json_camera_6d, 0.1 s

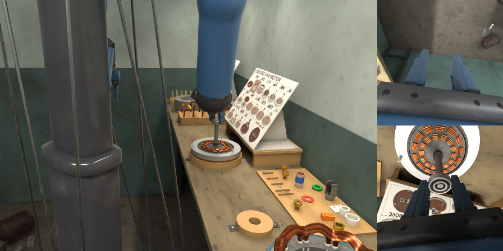R 113 -28 1181, 16 86 49, -72 -24 65, 39. L -335 -116 1262, -5 83 55, -99 1 -10, 40. Base. Camera 515, 2 -95 -32
{"right": {"position": [0.113, -0.028, 1.181], "rotation": [-0.679, 0.450, -0.579, -0.717, -0.240, 0.654], "gripper": 0.039}, "left": {"position": [-0.335, -0.116, 1.262], "rotation": [0.090, 0.551, -0.830, -0.995, 0.007, -0.104], "gripper": 0.040}, "base": [0.000, 0.000, 0.000]}

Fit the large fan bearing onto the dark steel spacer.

{"right": {"position": [0.112, -0.024, 1.183], "rotation": [-0.680, 0.450, -0.579, -0.717, -0.240, 0.655], "gripper": 0.033}, "left": {"position": [-0.335, -0.116, 1.262], "rotation": [0.090, 0.551, -0.830, -0.995, 0.006, -0.104], "gripper": 0.040}, "base": [0.000, 0.000, 0.000]}
